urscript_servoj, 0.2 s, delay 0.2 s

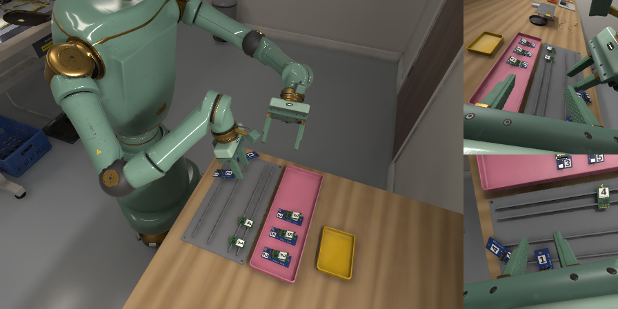R joints 66 31 -48 109 94 -131 -87, 562 -159 63, 35 4 -94, 15 -99 2, 41. L joints 79 15 -61 70 -95 60 -64, 637 -68 119, 13 -88 -46, -99 -15 -1, 81. Torso joints 219. Camera 785 -662 732, -30 60 -74, 89 45 0
servoj([1.1489, 0.5366, -0.8449, 1.9099, 1.6409, -2.2830, -1.5150]) # right
rq_move(160) # right
servoj([1.3704, 0.2658, -1.0607, 1.2147, -1.6641, 1.0549, -1.1231]) # left
rq_move(67) # left
set_torso([0.219])

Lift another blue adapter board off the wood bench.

servoj([1.1703, 0.5343, -0.8956, 1.8978, 1.7797, -2.3607, -1.4330]) # right
servoj([1.3724, 0.2671, -1.0610, 1.2181, -1.6658, 1.0548, -1.1188]) # left
